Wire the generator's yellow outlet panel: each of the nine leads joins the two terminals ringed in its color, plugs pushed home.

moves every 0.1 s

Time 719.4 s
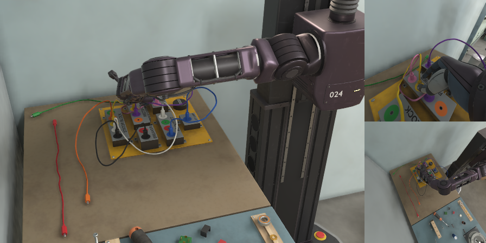C533 R458689577461579547576498565009t512524604i513555605m506537562r492534555l482533550e486622490

R505457497500500501500
R503449498
R502444499
R501444499499500500500
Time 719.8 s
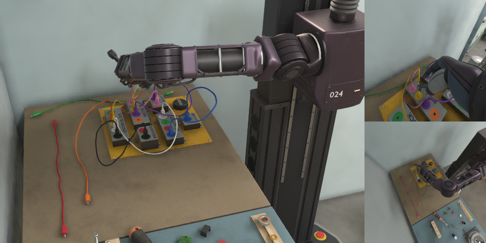C533 R459674577461579547576499565008t512524604i513555605m506537562r492534555l482533550e488611485

R502446500
R502453500500501501500
R501465500500501501500
R501478499e501496498
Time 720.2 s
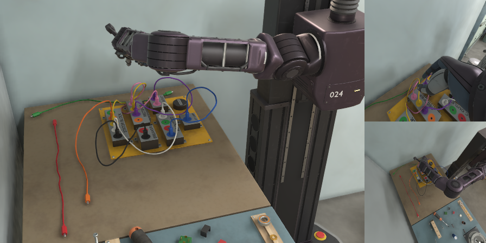C533 R459653576460579546576500565008t512524604i513555605m506537562r492534555l482533550e490603483

R501490500
R501496500
hold
hold
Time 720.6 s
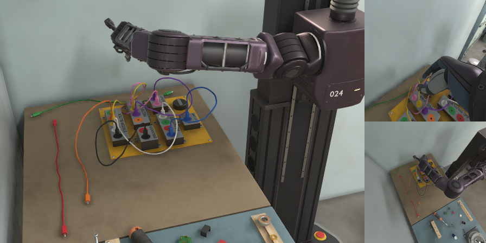C533 R459650577461579546576500565008t512524604i513555605m506537562r492534555l482533550e490603482

hold
hold
B497501503
B487506510
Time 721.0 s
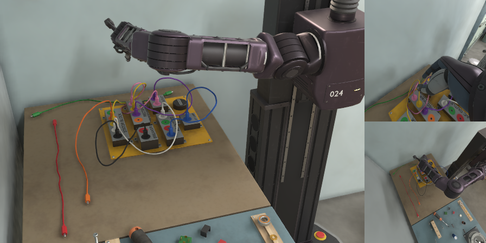C533 R459650576460579546576500565008t512524604i513555605m506537562r492534555l482533550e490603482

B474512520
B461517531
B451520539
B445522543
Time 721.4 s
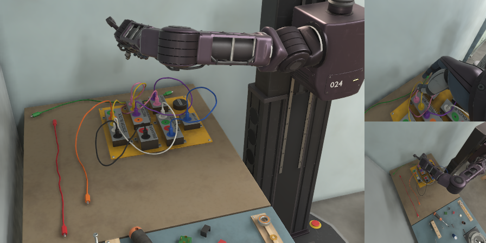C533 R458650581457579543571500571008t512524604i513555605m506537562r492534555l482533550e497602490

B443523544
B447522541
B454520536
B464516529
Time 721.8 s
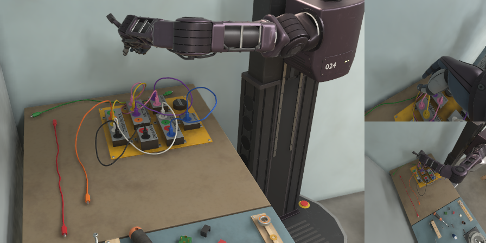C533 R455650589452579537561500579008t512524604i513555605m506537562r492534555l482533550e505603503

R502499497 B476510519
B490504508
hold
hold
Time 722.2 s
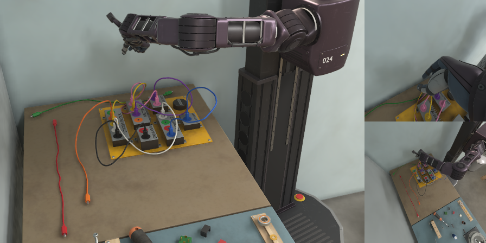C533 R454651590451579536559500581008t512524604i513555605m506537562r492534555l482533550e507602506

hold
hold
hold
hold
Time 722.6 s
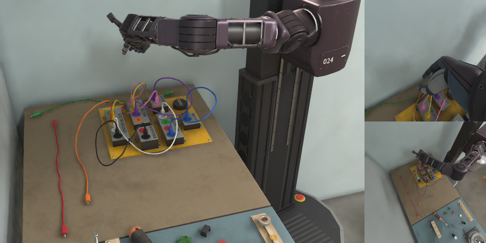C533 R454650590451579535559500581008t512524604i513555605m506537562r492534555l482533550e507603506

hold
R501499497500498500500
R500499494499496499500
R499500487498492497500
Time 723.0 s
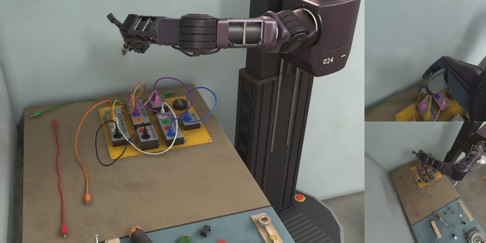C533 R454650590450580535557500582008t512524604i513555605m506537562r492534555l482533550e507602506

R498501481497488495500
R498502475496485493500
R497502472496483492500
R496502470497481492500
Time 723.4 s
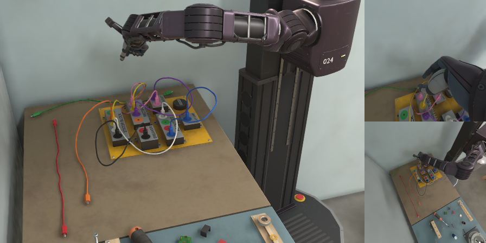C533 R452651580452585521541500591008t512524604i513555605m506537562r492534555l482533550e511595504

R495502470497481492500
R495503469497481492500
R495502470498481491500
R495502470499481491500
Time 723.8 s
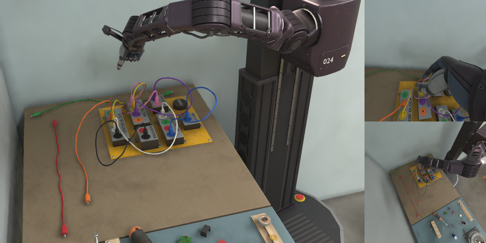C533 R450653568458591507517500599008t512524604i513555605m506537562r492534555l482533550e515588503

R495502469499481491500
R495502469500481492500
R495502469500481492500
R495502469501481491500
